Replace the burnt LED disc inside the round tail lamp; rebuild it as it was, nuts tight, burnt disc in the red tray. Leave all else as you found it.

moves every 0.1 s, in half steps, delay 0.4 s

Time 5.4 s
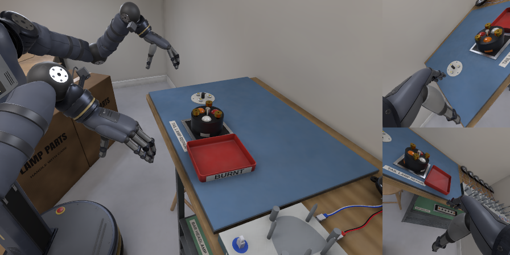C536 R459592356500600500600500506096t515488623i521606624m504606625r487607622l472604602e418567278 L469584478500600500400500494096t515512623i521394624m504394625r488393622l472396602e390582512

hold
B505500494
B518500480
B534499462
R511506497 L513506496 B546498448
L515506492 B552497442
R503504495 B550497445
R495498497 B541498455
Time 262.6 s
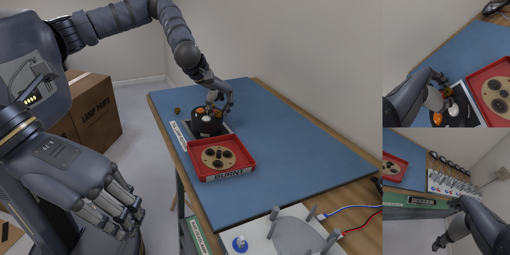C536 R465571304500600500598500482096t515488623i521606624m504606625r487607622l472604602e395554249 L522597411500600499411500454028t514474624i524432625m507432626r490459565l479461560e472528473

L500500500502394501500e507488422
L500498500500394500500e506498433
L500498500500410500500
L502500501500432500500e503510468
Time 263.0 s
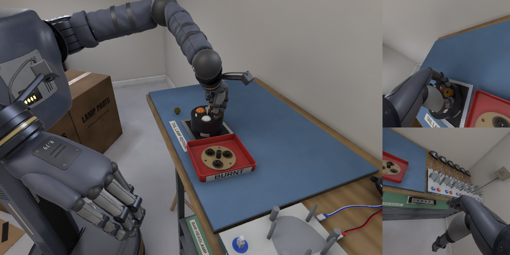C536 R465571304500600500598500482096t515488623i521606624m504606625r487607622l472604602e395553249 L522597411500600500472500404028t514474624i524432625m507432626r490459565l479461560e478529455

L500502500500462500500
L496502498500486500500
Lm499499500
hold
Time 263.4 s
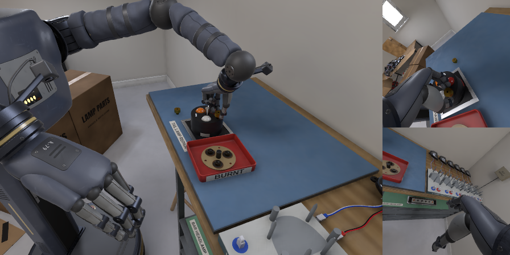C536 R465571304500600500598500482096t515488623i521606624m504606625r487607622l472604602e395553249 L522597411500600500544500410028t514474624i524432625m507432626r490459565l479461560e479529441

Lt501499500i500503500m499502500
Lt501496501i500505500m500504501
L499504502498502499500i500505500
L500502500498504499500t500496500m500498500
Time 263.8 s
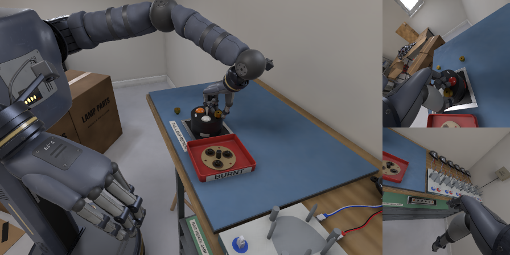C536 R465571304500600500598500482096t515488623i521606624m504606625r487607622l472604602e395553249 L522596411500600501560500420027t514474624i524432625m507434625r490459565l479461560e479529438

Lt500496498i499502499m500502498
L500502500t501490496i499505498m499506497r500500498l500500498
L499502502500504500500t501487495i499507497m499508497r500500497
L500500500500516500500t501486496i499507498l501500497
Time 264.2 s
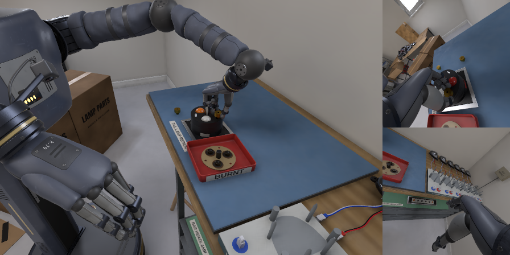C536 R465571304500600500598500482096t515488623i521606624m504606625r487607622l472604602e395553249 L522597411500600500559500420020t515472625i524436626m507437626r490459565l479461560e479529439

L500500500500530500500t501484495i499507498m500508497r499500497e495484504
L500500500498558499500m500508497l501500498
L500500500498586499500t500483495i499508498m500509497r500500497l500500498e489458530
L499500502500600500500t500482495m500510497l500500498
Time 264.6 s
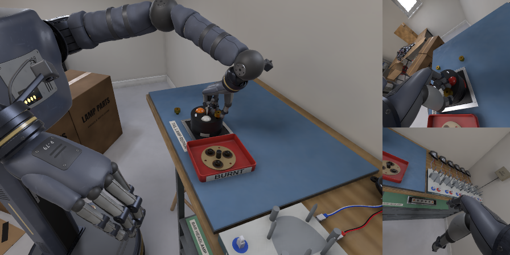C536 R465571304500600500598500482096t515488623i521606624m504606625r487607622l472604602e395553249 L522597411500600500558500418017t516469623i524438625m506437624r491459564l479461558e479529439

L499500502500604500500t500480493i498510497m500511496r500499497l500500498
L499500502500604500500t500478492l500499498e480464560
L497500501500604500500t500479493i499508497m499510496r500499498l500499498e481482576
L497500501500604500500t500482494i499507498m499509497r500499498l500499498
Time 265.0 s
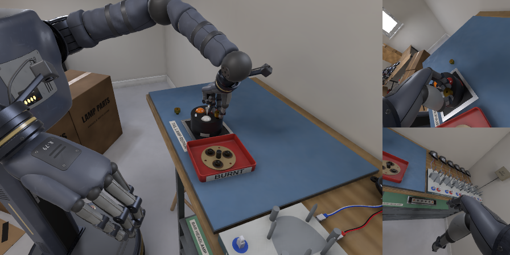C536 R465571304500600500598500482096t515488623i521606624m504606625r487607622l472604602e395553249 L522597411500600499520499402016t516469623i524438625m506437624r490459561l479461555e478523443

L499500502498604499500t500484495i499506498m499508497
L499500502498604499500t499486495m500507497r499499499l500499499
L499500502500604500500t499487496i499505498e467532602
L501500503500604500500t499488497m500506498
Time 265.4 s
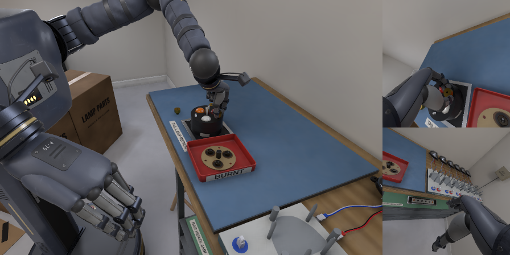C536 R465571304500600500598500482096t515488623i521606624m504606625r487607622l472604602e395554249 L522597411500600500445500416016t516469624i524439625m507438625r490459558l479460553e474517455

L500500504497604501500t499487496m500507497
L501500503498592499500t499485495i499506498m500508497e464514560
L501500503498578499500i499507498
L501500503499570502500t499484495
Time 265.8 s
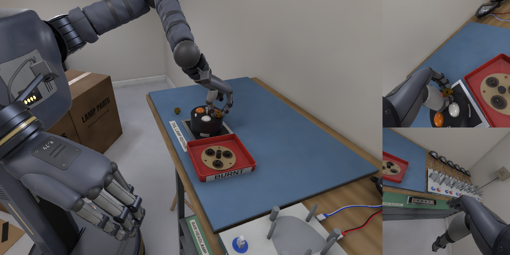C536 R465571304500600500598500482096t515488623i521606624m504606625r487607622l472604602e395553249 L521597411499600501402500479016t516469624i524438625m506437625r490458556l478459551e468519475

L504500502497568501500m499509496
L504500502498566499500t499486495
L504498502498564499500t499489497i499504499m500506498
L504500502500568500500t499487496i499505498m500507497
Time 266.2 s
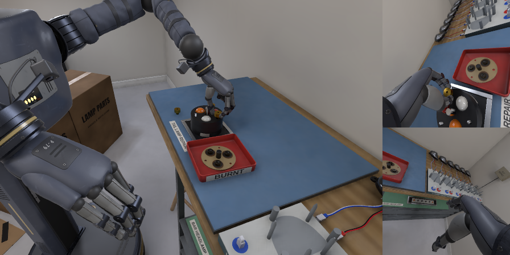C536 R465571304500600500598500482096t515488623i521606624m504606625r487607622l472604602e395554249 L521597411500600501411500546016t516469624i524438625m507437625r490458556l478459551e461523488

L504500502500574500500t499485495i499507498m500508497
L502500501500578500500t499484495
L504500502500588500500t499483495m499509497
L504500502500600500500e549526433
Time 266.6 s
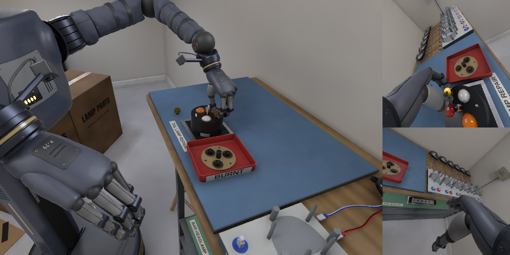C536 R465571304500600500598500482096t515488623i521606624m504606625r487607622l472604602e395554249 L521597411500600500443500582016t515469624i524438625m506437625r490458556l478459551e461530492

L503500499500606500500t499485495
L504500497500606500500t498487496i499506498m500508497
L504500497502606501500t498489496e547510389
L504500497502604501500i499505498m500507497
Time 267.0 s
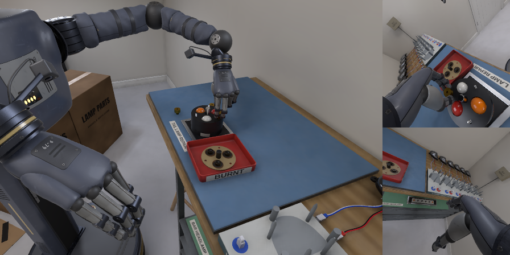C536 R465571304500600500598500482096t515488623i521606624m504606625r487607622l472604602e395554249 L521597411501600501498499600016t516469624i524438625m506437625r490458556l478459551e466539487

L502500496502592501500t497490497m500506497
L501500498502574501500t497488496i499506498m500508497
L501500498503544499500t498484495i499508498m500509497e510494451
Lt498481494i499509498m500510496
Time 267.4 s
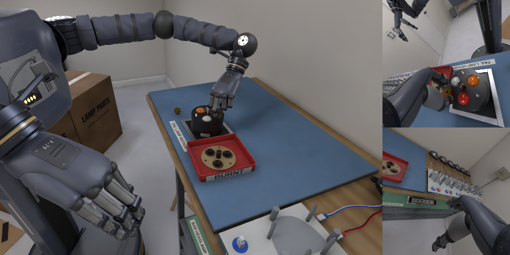C536 R465571304500600500598500482096t515488623i521606624m504606625r487607622l472604602e395553249 L522597411501600499569500573016t516469624i524438625m506437625r490458556l478459551e476543468

hold
L499500497502502501500t498483494i498508497
Lt498486496i498506498m499508497
Lt497489496i499505498m499507497
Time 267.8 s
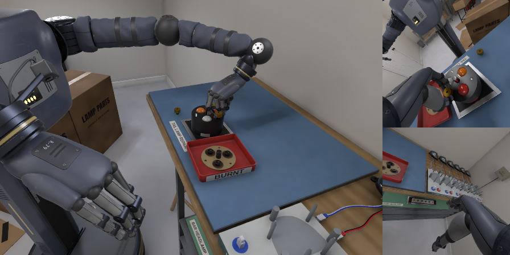C536 R465571304500600500598500482096t515488623i521606624m504606625r487607622l472604602e395553249 L522597411500600499596500528016t516469624i524438625m506437625r490458556l478459551e480543452

Lt498491498i499504499m500506498
L499500497503498499500t499496499i500502499m500502499
Lt501500500i500499500m500499500
L501500498t500501500i500498500m500498500
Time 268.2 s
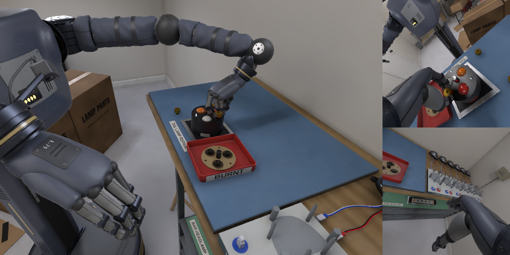C536 R465571304500600500598500482096t515488623i521606624m504606625r487607622l472604602e395553249 L522597411500600499597500526016t515469624i524438625m506437625r490458556l478459551e480543451

Lt500503500i500497500m500497500
Lt499504500i500496500m500496500
Lt499504500i500495500m500496500r500502503l500501503
Lr500502506
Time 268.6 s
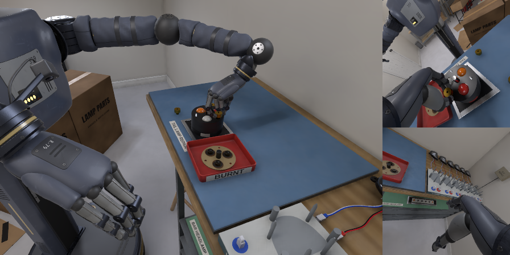C536 R465571304500600500598500482096t515488623i521606624m504606625r487607622l472604602e395553249 L522597411501600500596500527019t516470624i524437625m506436625r490458556l478459551e480542452

L499490502r500502506l501503504
L500474500r500500502l501501504
L487466511500478500500r500500502l501500504
L466466530500444500500r500500502e474478610
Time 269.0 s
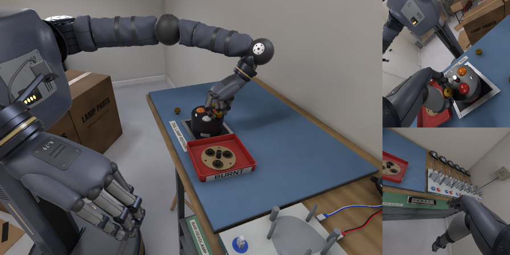C536 R465571304500600500598500482096t515488623i521606624m504606625r487607622l472604602e395553249 L522597411501600500596499527028t515475624i524432625m506431625r490459558l478459553e480542451

L448474552500416500500l500500502e448482660
L436486562497400501500r500500502e418490678
L431496563497392501500r500500502e393496674
L430498561499390502500e376500656
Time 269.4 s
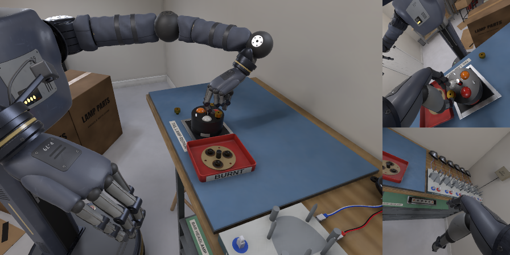C536 R465571304500600500598500482096t515488623i521606624m504606625r487607622l472604602e395553249 L520592412501600501593499538030t515475624i524431625m506431625r490460563l479461558e479541455

L429500558499390502500e365504633
L431502559498390499500e356510612
L433516560498394499500
L435534556499398502500
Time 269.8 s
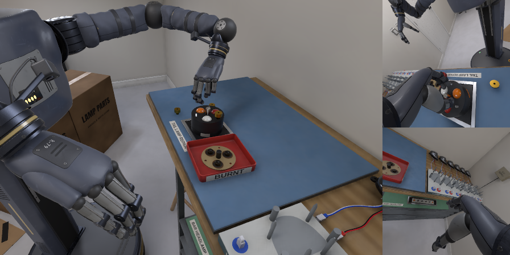C536 R465571305500600500598500482096t515488623i521606624m504606625r487607622l472604602e395553249 L507590425501600501543499590030t515475624i524431625m506431625r490460565l478461559e464538490

L446554544498416504500
L466572527497442501500
L482570513500468500500
L493548505502486501500
